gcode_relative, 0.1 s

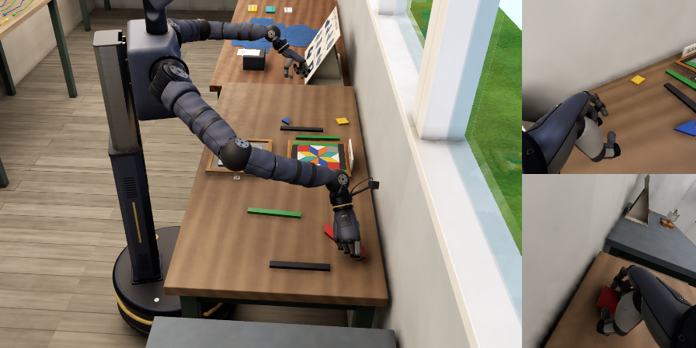R 556 -672 13, 31 -14 -94, -32 -95 4, 24, tips 17 20 107, 16 73 108, 6 44 70, -10 40 61, -21 39 55. L 621 301 113, -5 -33 -94, -97 26 -4, 19, tips 17 -23 106, 17 -70 108, 6 -44 74, -10 -40 66, -22 -39 59. Base. Camera 44 -1705 1095, 17 80 -58, 98 -20 0

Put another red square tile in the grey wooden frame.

T1 G91 G1 X1.9 Y10.7 Z6.8 A0.0 B0.0 C2.4 S9.4
T1 M100 (middle) 0.0 0.0 -1.3
T2 G91 G1 X0.0 Y0.0 Z0.0 A0.0 B0.0 C0.0 S19.6
